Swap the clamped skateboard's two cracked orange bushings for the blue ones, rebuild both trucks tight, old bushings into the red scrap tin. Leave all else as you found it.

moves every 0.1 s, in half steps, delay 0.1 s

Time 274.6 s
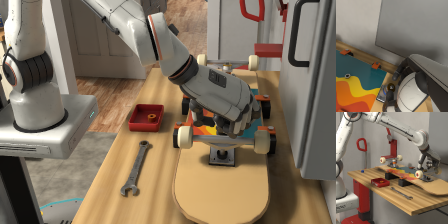C530 R529612422506596527598499482020t524537655i524596657m509562605r486556593l470556585e418519471

R510474568486498504500
R512484593480498504500
R513490597478500505500
R513494597480500504500
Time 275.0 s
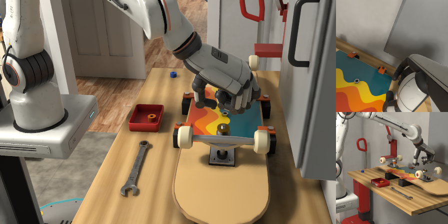C530 R531609439503599514598500482020t524537655i524596657m509562605r486557594l470556585e412515482

R513498595482500503500
R512510588484500503500
R512524578487500501500
R509540561492500501500
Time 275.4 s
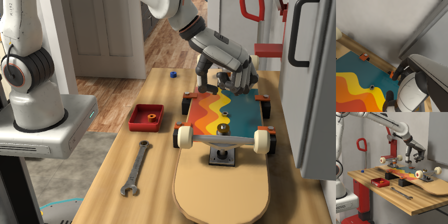C530 R534611457501600501598500482020t524537655i524596657m509562605r486557594l470556585e408513489

R507550547
R505548531
R502538519
R500518511
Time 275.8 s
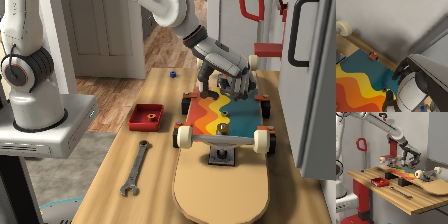C530 R536621464500600500598500482020t524537655i524596657m509562605r486557594l470556585e411514489

R498506505
R497498499500500500500
hold
hold
hold
